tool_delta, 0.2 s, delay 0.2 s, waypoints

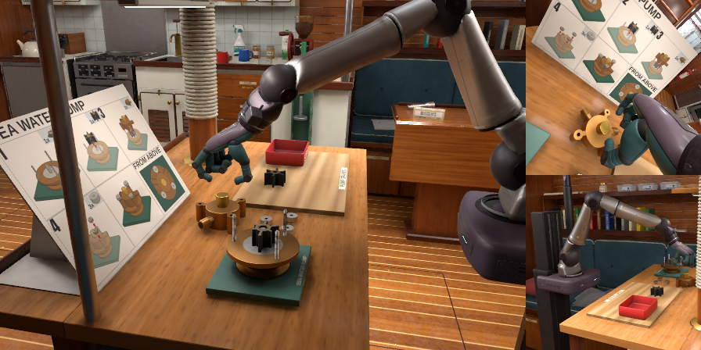R -80 345 845, 0 100 0, -98 0 21, 30, tips 16 16 107, 16 78 108, 6 43 74, -10 40 66, -21 40 59. Base. Camera 432, 0 36 93, 100 -1 0

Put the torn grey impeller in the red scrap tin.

R500500500500500500526t501481516i499522517m500500499r500500500l500500500 B500500500
